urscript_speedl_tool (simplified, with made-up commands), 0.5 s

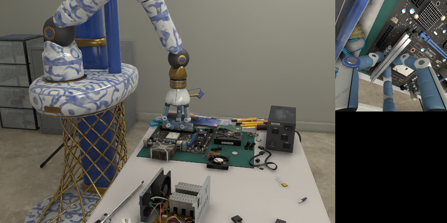R 28 472 1172, -3 100 -2, -18 -2 -98, 20, tips 0 -24 145, 9 6 142, -18 0 143. Camera 497, 0 33 94, 100 1 0

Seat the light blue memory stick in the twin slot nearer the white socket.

speedl(in_tool([-0.002, 0.001, -0.003, 0.04, -0.01, 0.20]), a=5)
rq_move(184)
set_thumb([0.000, 0.002, 0.001])
set_index([0.020, 0.010, 0.005])
set_middle([-0.007, 0.022, 0.006])
